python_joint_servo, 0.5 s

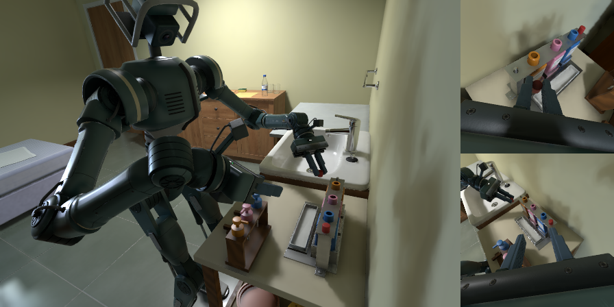R joints 26 51 -5 105 -84 75 -38, 499 -258 286, 42 73 -53, 87 -50 0, 43. L joints 33 33 -38 99 -122 51 -15, 554 88 144, 52 -62 -58, -77 -64 -1, 17. Torso joints 446. Base. Camera 642 -641 546, -45 79 -42, 88 46 -8
right.servo_j([0.452, 0.898, -0.087, 1.824, -1.471, 1.302, -0.665])
right.gripper.move(0.043)
left.servo_j([0.568, 0.580, -0.667, 1.734, -2.124, 0.898, -0.266])
left.gripper.move(0.017)
torso.move(0.446)
base.move(0.000, 0.000, 0.000)

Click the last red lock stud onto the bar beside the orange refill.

right.servo_j([0.452, 0.898, -0.086, 1.824, -1.470, 1.302, -0.666])
left.servo_j([0.707, 0.501, -0.677, 1.518, -2.036, 0.914, -0.384])
left.gripper.move(0.009)
